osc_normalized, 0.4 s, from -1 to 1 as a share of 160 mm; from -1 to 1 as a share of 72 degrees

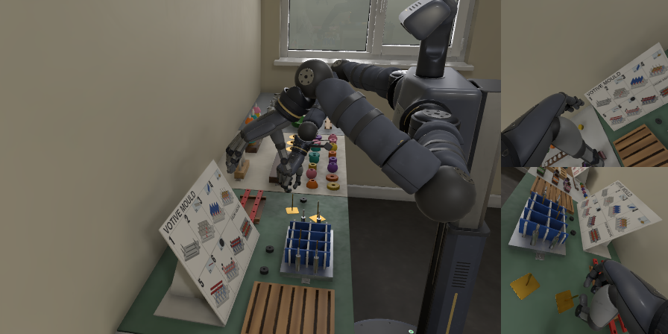R 421 -158 83, 0 0 -100, 53 85 1, 5, tips 18 32 106, 18 62 108, 6 43 74, -10 40 66, -22 39 60. L 449 399 427, 0 0 -100, -100 0 0, 96, tips 15 12 123, 21 -106 124, 4 -106 125, -13 -107 122, -28 -104 102. Base. Camera 319 1250 813, 16 -90 -41, -98 -17 -1

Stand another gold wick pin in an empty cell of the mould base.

[-0.001, -0.009, -0.043, 0.000, 0.000, 0.000, 0.89, 0.000, 0.000, 0.000, 0.000, 0.000, 0.000, 0.000, 0.000, 0.000, 0.000, 0.000, 0.000, 0.000, 0.000, 0.000, 0.000, 0.000, 0.000, 0.000, 0.000, 0.000, -1.00, 0.000, 0.000, 0.000, 0.000, 0.000, 0.000, 0.000, 0.000, 0.000, 0.000, 0.000, 0.000, 0.000, 0.000, 0.000, 0.000, 0.000, 0.000]
